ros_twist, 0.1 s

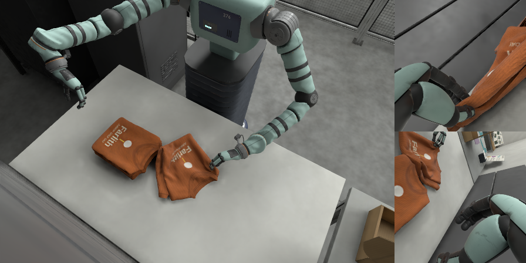R 671 -240 296, 41 4 -91, -2 100 3, 46, tips 13 10 104, 18 69 105, 3 69 105. L 513 242 31, 61 -36 -71, -61 35 -71, 5, tips 13 -31 104, 18 -48 106, 4 -50 105. Base. Camera 948 412 1028, -46 -27 -85, -52 85 2

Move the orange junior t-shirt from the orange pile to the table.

right_twist: {linear: {x: 0.000, y: 0.000, z: 0.000}, angular: {x: 0.00, y: 0.00, z: 0.00}}
right_gripper: {position: 0.046}
right_thumb: {thumb_x: 0.000, thumb_y: 0.000, thumb_z: 0.000}
right_index: {index_x: 0.000, index_y: 0.000, index_z: 0.000}
right_middle: {middle_x: 0.000, middle_y: 0.000, middle_z: 0.000}
left_twist: {linear: {x: 0.012, y: -0.005, z: 0.006}, angular: {x: 0.00, y: 0.00, z: 0.00}}
left_gripper: {position: 0.030}
left_thumb: {thumb_x: 0.007, thumb_y: 0.023, thumb_z: -0.002}
left_index: {index_x: 0.005, index_y: 0.007, index_z: -0.017}
left_middle: {middle_x: 0.005, middle_y: -0.013, middle_z: 0.001}
cmd_vel: {linear: {x: 0.000, y: 0.000}, angular: {z: 0.00}}
